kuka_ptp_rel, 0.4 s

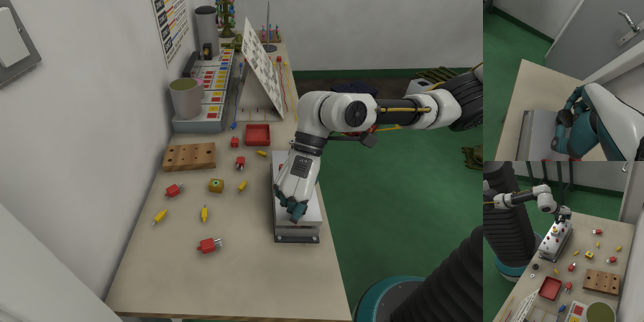R joints 13 22 90 47 -76 -45, 480 -298 81, 0 -2 -100, 72 69 -1, 15, tips 18 26 106, 18 67 107, 6 45 63, -10 43 55, -22 42 51. Torso joints 443. Base. Camera 696 -2 550, -22 -71 -67, -94 33 -4

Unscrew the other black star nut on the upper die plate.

PTP_REL {A1 15.18, A2 -2.69, A3 -20.86, A4 3.45, A5 -20.34, A6 -37.74}
GRIP(0.2)
SET_thumb({thumb_x 0.6, thumb_y -7.1, thumb_z 3.1})
SET_index({index_x -1.3, index_y 8.2, index_z 4.1})
